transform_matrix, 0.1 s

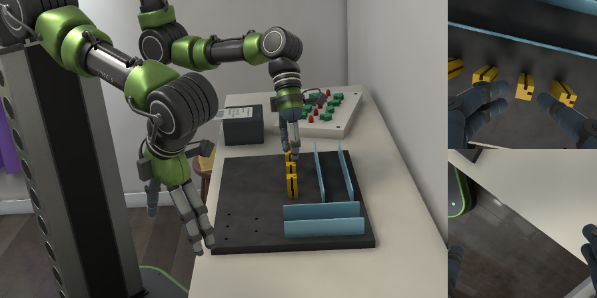R 665 -124 174, 0 0 -100, 100 0 0, 126, tips 0 -75 146, 12 74 147, -12 74 147. L 508 296 102, -1 2 -100, 81 -58 -2, 31, tips 0 25 146, 12 -23 147, -12 -24 147. Base. Camera 1334 -499 656, -73 53 -42, 63 77 -11
right matrix: 0.000 1.000 -0.003 0.665 1.000 0.000 -0.001 -0.124 -0.001 -0.003 -1.000 0.174; gripper: 0.126; thumb: 0.000 -0.075 0.146; index: 0.012 0.074 0.147; middle: -0.012 0.074 0.147
left matrix: 0.584 0.812 -0.014 0.508 0.812 -0.583 0.019 0.296 0.007 -0.022 -1.000 0.102; gripper: 0.031; thumb: 0.000 0.025 0.146; index: 0.012 -0.023 0.147; middle: -0.012 -0.024 0.147
base: 0.000 0.000 0.000

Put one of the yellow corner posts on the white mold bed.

right matrix: 0.000 1.000 -0.004 0.666 1.000 0.000 -0.001 -0.124 -0.001 -0.004 -1.000 0.174
left matrix: 0.659 0.752 -0.003 0.543 0.752 -0.659 0.007 0.257 0.004 -0.007 -1.000 0.094; index: 0.012 -0.023 0.146; middle: -0.012 -0.024 0.146
